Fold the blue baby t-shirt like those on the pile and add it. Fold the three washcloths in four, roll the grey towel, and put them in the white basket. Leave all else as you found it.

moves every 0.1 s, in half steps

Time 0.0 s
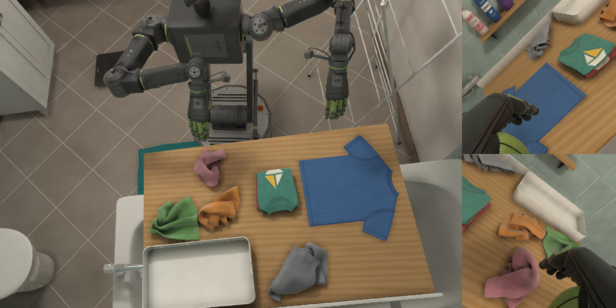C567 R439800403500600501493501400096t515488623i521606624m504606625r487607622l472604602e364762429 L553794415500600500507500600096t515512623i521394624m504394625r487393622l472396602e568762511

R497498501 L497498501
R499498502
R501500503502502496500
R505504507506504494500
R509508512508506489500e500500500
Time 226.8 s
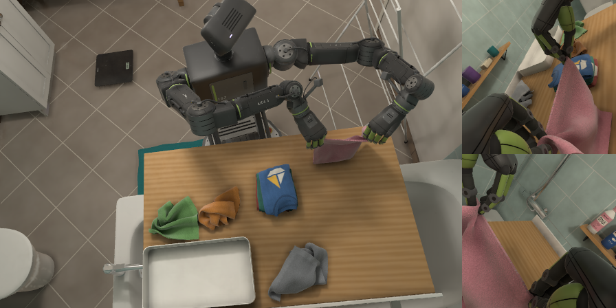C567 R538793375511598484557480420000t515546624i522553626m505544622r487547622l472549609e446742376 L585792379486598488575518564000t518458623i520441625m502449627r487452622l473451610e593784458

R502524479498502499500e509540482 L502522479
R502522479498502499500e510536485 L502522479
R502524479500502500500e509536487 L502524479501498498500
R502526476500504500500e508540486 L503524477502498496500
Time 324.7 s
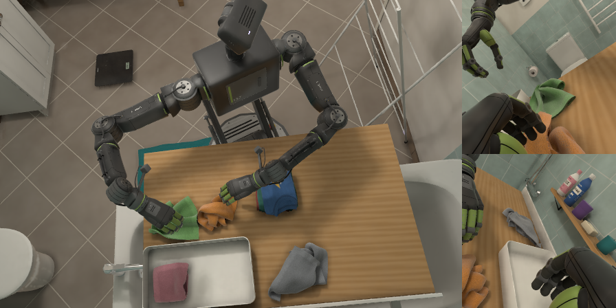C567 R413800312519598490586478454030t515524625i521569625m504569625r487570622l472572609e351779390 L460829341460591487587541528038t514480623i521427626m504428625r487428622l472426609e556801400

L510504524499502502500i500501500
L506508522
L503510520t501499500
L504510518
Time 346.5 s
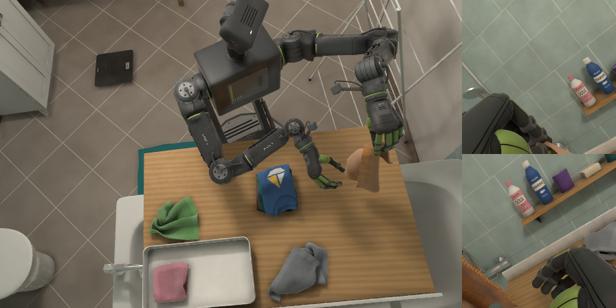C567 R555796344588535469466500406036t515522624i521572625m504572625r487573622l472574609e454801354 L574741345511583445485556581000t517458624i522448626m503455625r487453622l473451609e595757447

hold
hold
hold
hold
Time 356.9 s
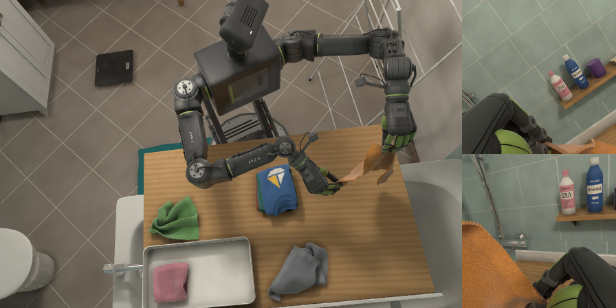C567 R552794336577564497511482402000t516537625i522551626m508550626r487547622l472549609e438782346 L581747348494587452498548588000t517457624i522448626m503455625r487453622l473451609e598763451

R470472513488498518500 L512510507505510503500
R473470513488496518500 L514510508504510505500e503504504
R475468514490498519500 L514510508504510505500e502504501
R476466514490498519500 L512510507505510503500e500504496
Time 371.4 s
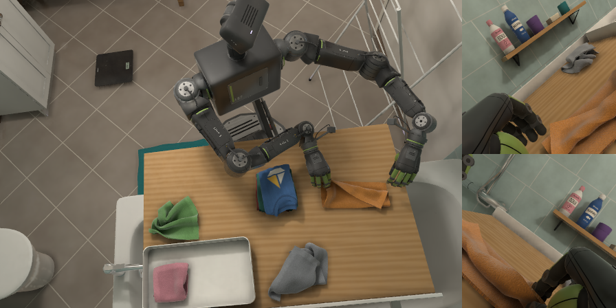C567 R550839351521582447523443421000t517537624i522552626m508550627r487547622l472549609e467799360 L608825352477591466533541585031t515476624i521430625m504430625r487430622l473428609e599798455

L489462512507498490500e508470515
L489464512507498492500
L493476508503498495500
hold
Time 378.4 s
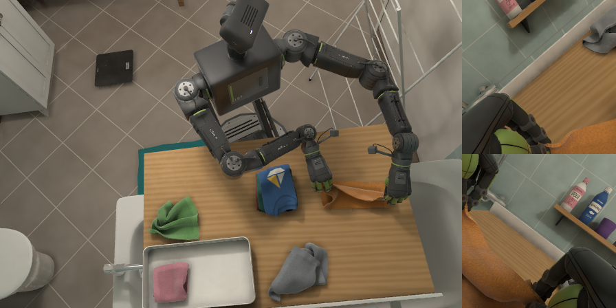C567 R549833345519587455523451416000t516537625i522552626m508550627r487547622l472549609e463796357 L601827332494597478509522597000t515457624i521449625m505447628r487453622l472451610e596792439

R495464472513502500500 L508478486495498504500
R496464470513502500500 L507478483495498504500
R496468470512502502500 L505480482497498505500
R494472469512502502500 L501482485498498504500
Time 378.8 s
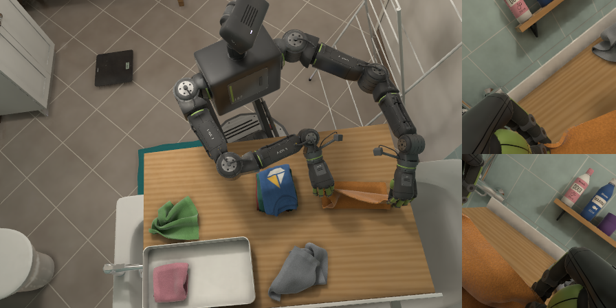C567 R549826338517592465522462410000t517537625i522552626m508550627r487547622l472549609e461793355 L603822328490596476507525597000t515457624i521449625m505447628r487453622l472451610e594791435

R495476468512502502500 L497484485497498501500
R495480468512500502500 L495486484496498503500
R495480468512500502500e492480493 L495486484496498503500
R494480465512500502500 L498486483496498503500
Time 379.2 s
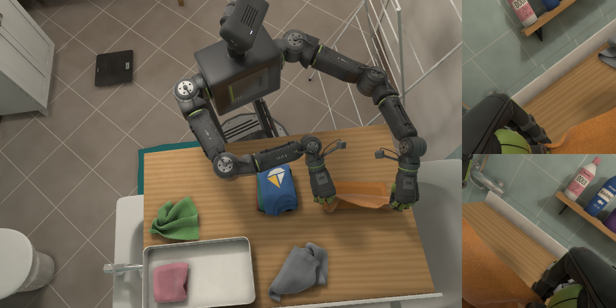C567 R548822331514595474522471407000t517537625i522552626m508550627r487547622l472549609e459789354 L603819324489596473505527596000t515457625i521450625m505447628r487453622l472451610e592790432

R496480466512500502500 L495486484
R495480468512500502500 L495486484496500503500
R496480470511500501500 L497486485496498503500
R496488482506500501500
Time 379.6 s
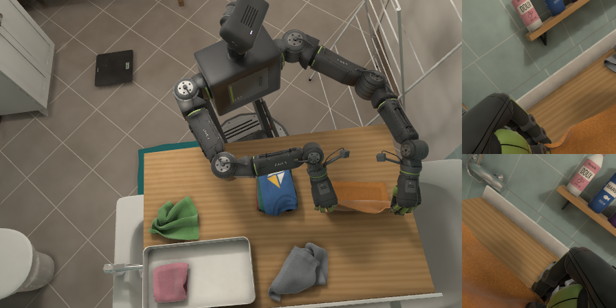C567 R548818324513598482522480405000t517537624i522552626m508550627r487547622l472549609e458786353 L602817320487595471504529596000t515457625i521450625m505447628r487453622l472451610e590790428

hold
L496496503
hold
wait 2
L497496501
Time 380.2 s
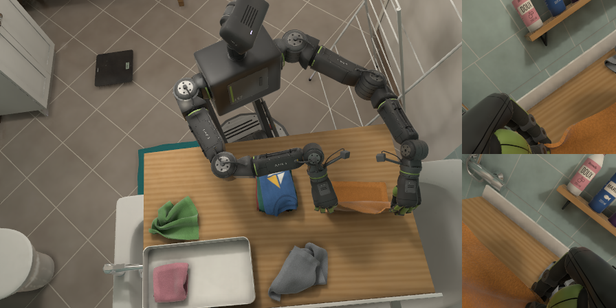C567 R548818324513598482522480405000t517537624i522552626m508550627r487547622l472549609e458786353 L603817320487595471503529596000t515457625i521450625m505447628r487453622l472451610e590789428

hold
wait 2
R497500514496500500500 L499500515496504503500
R499506527489500499500 L499504527492508507500
R500508534486500497500 L503508533491510509500
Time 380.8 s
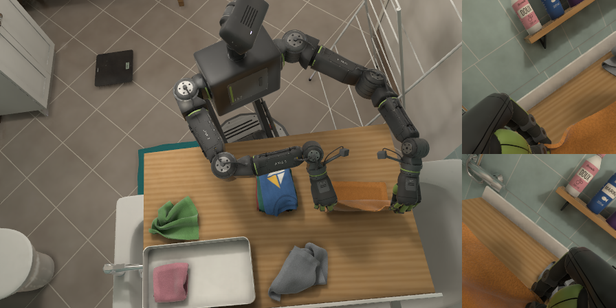C567 R548819326513597479522476405000t517537624i522552626m508550627r487547622l472549609e459787353 L603818322484594469506532595000t515457625i521450625m505447628r487453622l472451610e592791431

R500508534487500495500 L501508532492510507500
R499508531488500496500 L500508530492510507500
R499510531488500498500 L500508530492510507500e508516523
R499514531488500498500 L501514532492508507500e510516528
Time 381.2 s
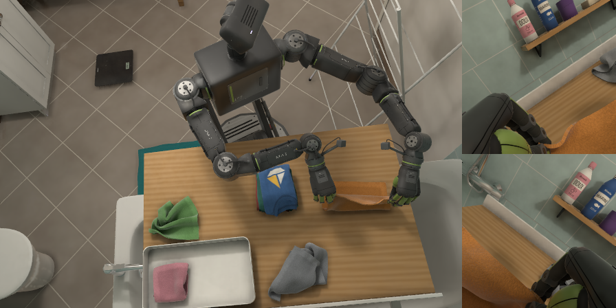C567 R548821333515594469522466408000t517538624i522552626m508550627r487547622l472549609e459789354 L603820329477591465511538592000t515457624i521450625m505447627r487453622l472451610e594796437

R498520533488500496500 L502520535491508504500
R499524536488500498500e511512508 L502522535492510502500
R500524534488500498500 L501522532492510502500
R501522532488500498500 L501522532491510504500
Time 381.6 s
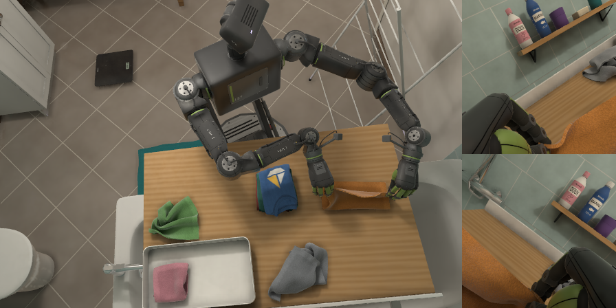C567 R549826340518590460521457412000t517538624i522552626m508550627r487547622l472549609e462792355 L604825336472588461516545588000t514457624i521450625m505447627r487453622l472451610e595801444

R500524534488500496500 L500524534491508504500
R499524531488500496500e513530514 L501524532492506502500
R498526529489500499500e511542517 L500526530492502502500
R498530529489500499500m497486492e509550521 L498528529489500503500
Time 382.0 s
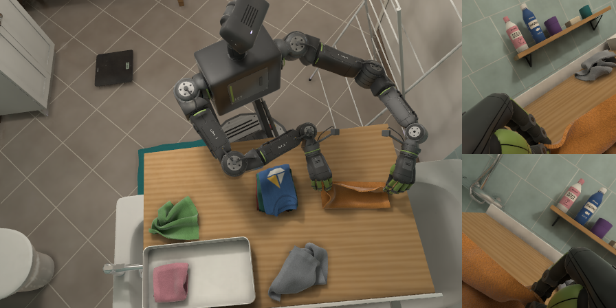C567 R549832346519586453520449416000t517538624i522552626m508550627r487547622l472549609e464799358 L604831342468584456519551584000t514457624i521450625m505448627r487453622l472451610e596806451

R498530529490500497500e508550523 L500528530489500503500
R500530530490500497500e507550524 L498530529490500501500
R500526525490500497500t504538479e507546524 L499526527490500501500
R499516515494500499500e505528516 L498514517
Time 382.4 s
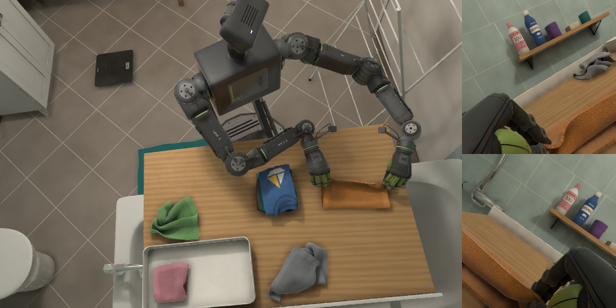C567 R550839352521582446519443420000t516538624i522552626m506549626r487547622l472549609e465810363 L605837348467580450518558580000t514457624i521450625m505448627r487453622l472451610e595812458

R497504505
L497498501
hold
hold
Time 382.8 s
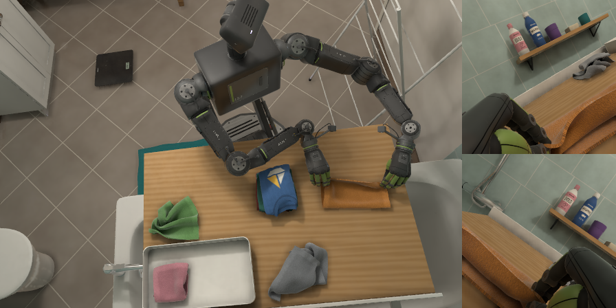C567 R550840353521581446519442421000t516539624i522552626m506549626r487547622l472549609e466811364 L605838349467580449518558580000t514457624i521450625m505448627r487453622l472451610e595812458

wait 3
Rt503532484i498481491m499491494r500504500l499503501 Lt505466481i498516492m500513492r500497500l500498500
Rt500510496i499503500m498508500r499515502l497513502 Lt503488493i500499499m499498497r500492500l498489501
Rt499483500i500523501m498524500r499530501l498526502 Lt500514500i500486501m498482500r498477501l499478501
Rt499472501i501531500m500531499r500528500l500527500 Lt500521500i499478500m498481498r499476500l501476500
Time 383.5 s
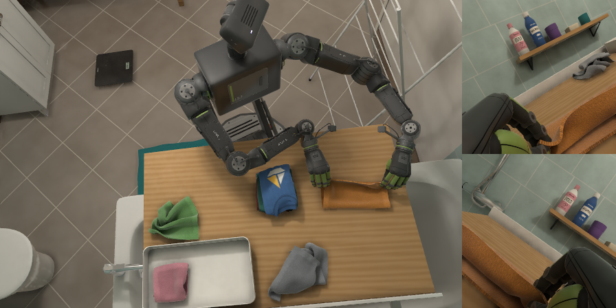C567 R550840353521581446519442421005t516539623i520559627m504558626r486562624l469562611e466811364 L605838349467580449518558580000t515458623i522444625m505441627r487444622l470440611e595812458

Rt499469501i501524498m500525498r501517499l502519499 Lt501527500i498480499m499483498r501483500l502484499
Rt500484500m500512499r501510498l502509498 Lt500516500i499487499m499492498r502492499
Rl502507498 Lt500506500i500495500m500497500l501497499
hold
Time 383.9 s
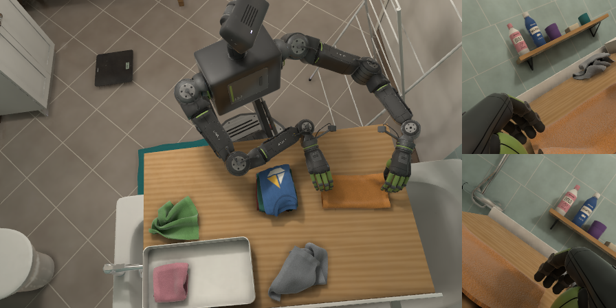C567 R550839353521581446519442421056t515512624i521582625m504582625r487582621l472582610e466811364 L605838349467580449518558580041t515481624i521425625m504425625r488426622l472424609e595812458

Li500501501
Rl500501500 Lm500501500
hold
Lt499500501
Rt500498500
hold
R495498504 L498496504
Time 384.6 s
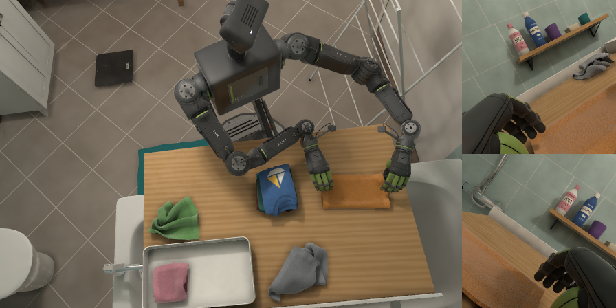C567 R550839353521581446519442421056t515512624i521583625m504582625r487583621l472585609e466811364 L605838349467580449518558580039t515480625i521426626m504426625r488426622l473423609e595812458

R494496511e502510505 L501494512
R491494516e500518509 L502494517
R492494519e500518509 L503492520
R493494512t500501500e501510507 L501492514
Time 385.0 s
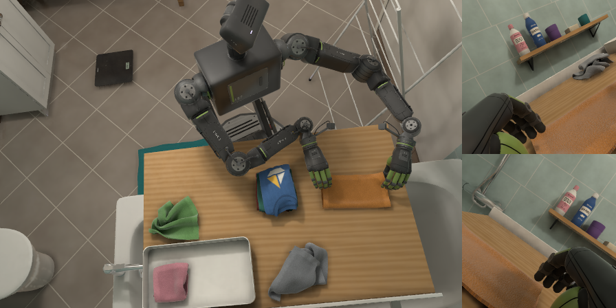C567 R549839355521581446519442421057t515510624i521583625m504582625r487583621l472585609e465814365 L606837352467580449518558580040t515480625i521426626m504426625r488426622l473423609e596812461

R496496507 L499496506
hold
Lt500500499
hold
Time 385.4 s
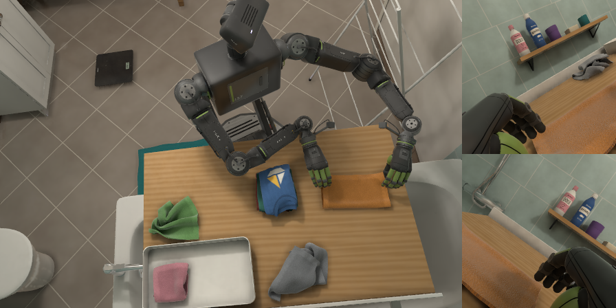C567 R548839356521581446519442421057t515511624i521583625m504582625r487583621l472585609e465814366 L606837352467580449518558580040t515481625i521426626m504426625r488426622l473423609e596812462

R496494507502498501500 L498494508501498498500
R494488520505492503500 L500488521503496495500
R493484526507488504500 L500482530507496492500
R494480524507488504500 L500478530507496490500
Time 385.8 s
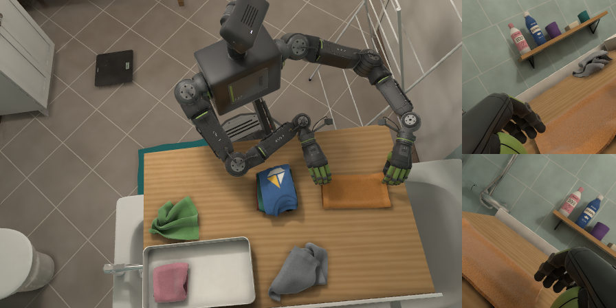C567 R548837360522583449524445420057t515511624i521583625m504582625r487583621l472585609e464814365 L606836356470582451518555581040t515480624i521426626m504426625r488426622l473423609e597809467

R497476519509486505500 L498476524507496490500
R499472511511480508500 L497470519509498491500
R502468505511476508500e486472476 L495466513509500491500
R504464502511476508500e487454470 L494464511509500491500
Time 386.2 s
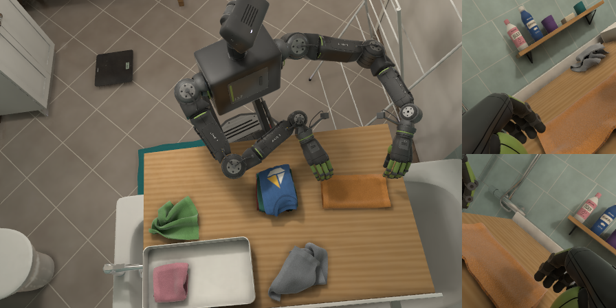C567 R548832363524588459538453421057t515511624i521583625m504582625r487583621l472585609e462810361 L607830361477587456520549585040t515480624i521426626m504426625r488426622l473423609e599803471

R504466500511476508500e486452472 L493464512509500491500
R506468497514476508500 L494464511509500491500
R511472492511474508500 L493470510508500493500
R517480486507472508500 L491474509506502494500
